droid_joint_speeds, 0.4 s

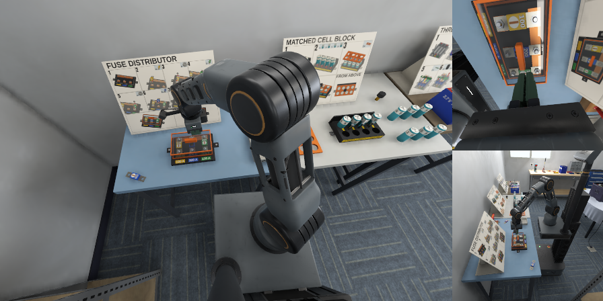R joints -35 22 106 0 52 -63, 415 253 108, -1 0 -100, 99 14 -1, 1. Torso joints 498. Base. Head -4 60. Camera 6 162 649, 50 -3 -87, -7 -100 0

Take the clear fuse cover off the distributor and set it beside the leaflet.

[-0.14, 0.11, -0.05, -0.01, -0.06, 0.30, 0.66, 0.000, 0.000, 0.000, 0.000, 0.00, 0.00]
